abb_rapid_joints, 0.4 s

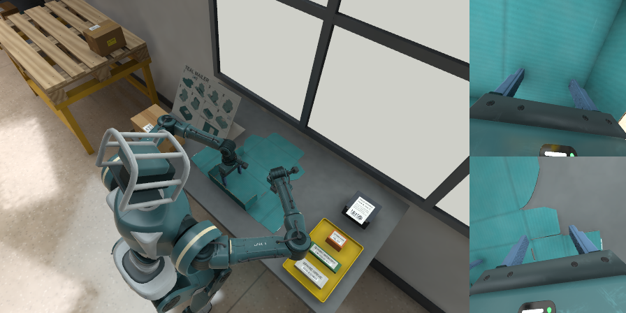R joints 86 43 -93 97 73 -72 58, 542 -184 51, 30 5 -95, -1 -100 -6, 81. L joints 81 25 -91 95 84 -78 -21, 451 40 16, 0 -13 -99, -100 1 0, 89. Torso joints 301. Base. Camera -117 -547 1234, 43 43 -79, 70 -71 -1
T_ROB_R: MoveAbsJ [85.8,42.9,-92.9,96.8,73.5,-72.2,57.7], vmax, fine, tool0;
T_ROB_R: g_MoveTo 80.9;
T_ROB_L: MoveAbsJ [80.6,25.2,-91.5,95.2,83.8,-78.2,-20.7], vmax, fine, tool0;
T_ROB_L: g_MoveTo 89.3;
Set_torso [301.2];
Set_base [0.0,0.0,0.0];

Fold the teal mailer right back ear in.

T_ROB_R: MoveAbsJ [85.4,42.3,-92.9,95.6,73.4,-71.7,56.9], vmax, fine, tool0;
T_ROB_L: MoveAbsJ [79.5,24.9,-92.1,94.2,83.3,-77.2,-21.0], vmax, fine, tool0;
T_ROB_L: g_MoveTo 89.9;
Set_torso [300.4];
